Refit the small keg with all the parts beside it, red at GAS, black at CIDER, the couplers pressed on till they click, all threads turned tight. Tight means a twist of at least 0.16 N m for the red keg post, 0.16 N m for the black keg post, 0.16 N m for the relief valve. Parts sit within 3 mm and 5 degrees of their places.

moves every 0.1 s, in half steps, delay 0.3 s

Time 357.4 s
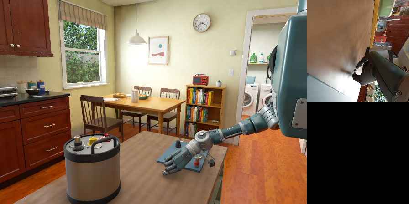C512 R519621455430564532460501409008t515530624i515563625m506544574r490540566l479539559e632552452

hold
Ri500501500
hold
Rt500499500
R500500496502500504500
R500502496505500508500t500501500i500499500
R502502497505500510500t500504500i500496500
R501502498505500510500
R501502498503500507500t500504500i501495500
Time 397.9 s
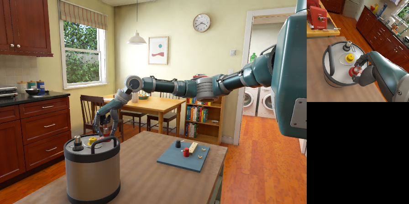C512 R457569433504599487402501479028t515525625i524568625m506569626r490540562l479540558e560527462

R499498494502414501500r500500502
R501498494501430503500t500503500i500498500m500497500r500500502
R504498498500460500500t500506500i500495500m500494500
R504498498500486500500
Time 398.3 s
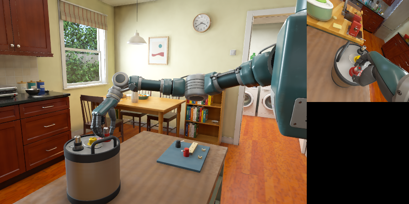C512 R456569433511599491437500422028t515525625i524568625m506569626r490540564l479539559e547524454

Rt500500499i500495500m500494500
Rt500504499i499499500m500498499
Rt501509498i499496499m500495498r500500498l500500499
Rt502515496i499494498m499494497r500500497l501500497
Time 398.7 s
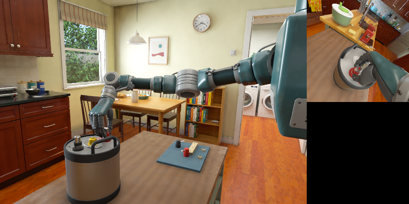C512 R456569433513599493459499409021t515528625i524564626m506565626r490540566l479539560e537519445

R503498499502504501500t502516496i499493498m499493497
R503498499502526501500i499492498m500492497r500500497
R504498498500552500500m500492497r500500497l500500498
R504498500500576500500l500500498e573530560
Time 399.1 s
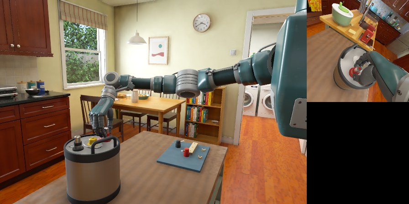C512 R456569433513599494458500409019t515530624i524564626m506564626r490540564l479539558e537519445

R504498500500590500500i498492497r500500497l500500498
R504498498500592500500l500501498
R504498498498588499500r500501497l500501498
R502498497500586500500
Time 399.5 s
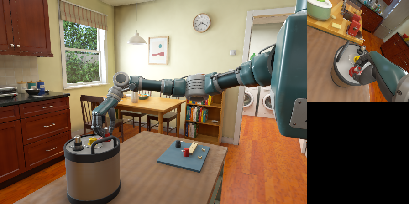C512 R457569434509599490424501435018t515531624i524564626m506564626r490540561l479539555e548525455

R502498497500584500500r500501498l500501498e519510507
R502498497499586502500
R502498497500592500500
R502498497500598500500t501514496r499501499l500501499
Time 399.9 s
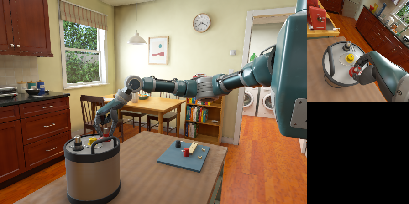C512 R457569433501599487400501496018t515530624i524564625m506563626r490541558l479540553e560527462

R502498497500602500500
R500498496500604500500
R500500496500604500500e431510433
R502500497501600498500
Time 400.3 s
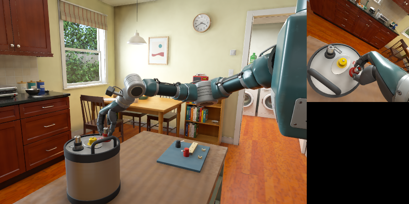C512 R457569433492599489421500561018t515530624i524564625m506563625r490542557l478542551e558531459

R502500497501586498500
R501500498501568498500t502511497i499495499m500495498r500501499
R501500498500538500500t501504499i500498499m500498499r500501500
R501500498500508500500t500499500i500501500m500501500r500499500
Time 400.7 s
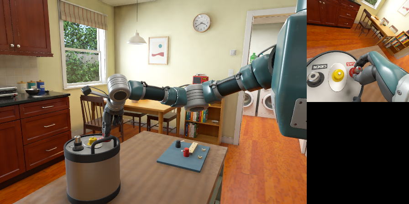C512 R457569433486599498484500599018t513530624i524563625m506563625r490542556l478542551e545534445

R503500499500474500500i500502500m500501500r500499500
R502498501500444500500t501499500i500502500m500502500e535496550
R502498501500420500500t500498500i500503500m500503500
R500498500500404500500t500497500i500503500m500504500
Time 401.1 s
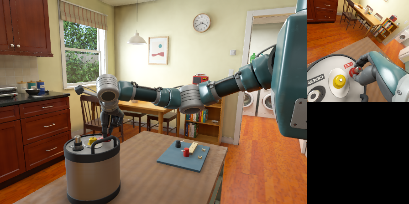C512 R457569433486599501504500600021t513528625i524564625m506564625r490542556l478542551e539534438

R501498498502398501500i500502500e567488567
R501498498502398501500
R499498497499396502500r500499502l500499502
R498498496499398502500t501500500r500499506
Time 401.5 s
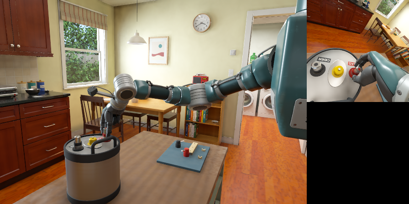C512 R457569433489599492446500584027t513525625i524567625m506568625r490542556l478542551e549534450

R498496496499404502500t501501500r500499505l501498505e520466529
R498496496499410502500i500501501l500499503
R498496499499414502500t501501500r500500502l501498504
R499498497499416502500i500501500r500500502l501498503
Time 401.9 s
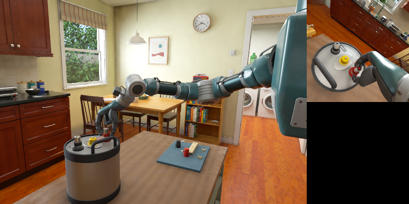C512 R457570433498599487403501524029t514524625i524567625m506569626r490540560l478541553e560530461

R498496496499414502500r500500502l501499503
R498498496499408502500r500500502
R499500494501408503500r500500502
R500498493501418503500r500500502l500500501
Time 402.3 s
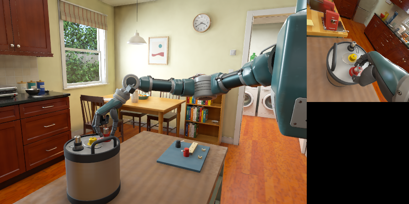C512 R457569434506599488408501461028t515525625i524568626m506569626r490540563l479538558e558525461

R501498494502434501500t500505500i500497500m500496500
R502498497502464501500t500506500i500495500m500495500
Rt500506500m500495500
Rt500501499i500495500m500494499
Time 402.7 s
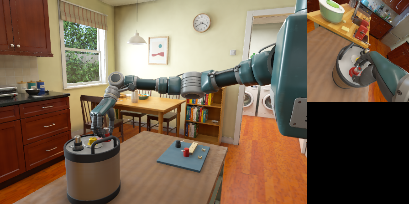C512 R456569433512599493449500414028t515525625i524569625m506569626r490540565l479539559e543522450

R504500498t500503499i499499500m500498499
Rt501508498i499496499m500496498r500500499l500501499
Rt501515496i499495498m500494497r500500497l501500497
R504498498501506498500t501516495i499493497m500493497
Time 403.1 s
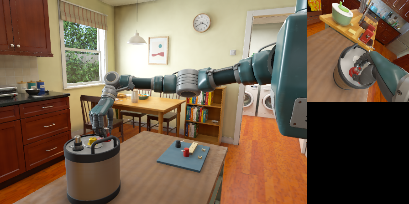C512 R456569433512599494458500409021t515528625i524565626m506564626r490540566l479539559e538519446

R504498498500530500500t501515496i499493498r500500497l501501497
R504498498500556500500r500500497l501501497e561526554
R504498498500578500500
R504498498500588500500m500492497r500500497l500500498
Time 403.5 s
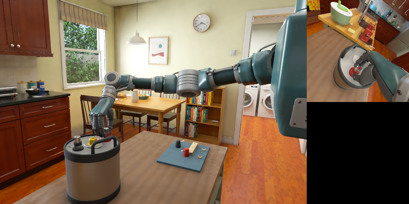C512 R456569433513599494454501411019t515530624i524564625m506564625r490540563l479539557e538519446

R504498498499588502500
R502498497499584502500t503513496r500501497l500500498
R502498497500582500500
R502498497498584499500
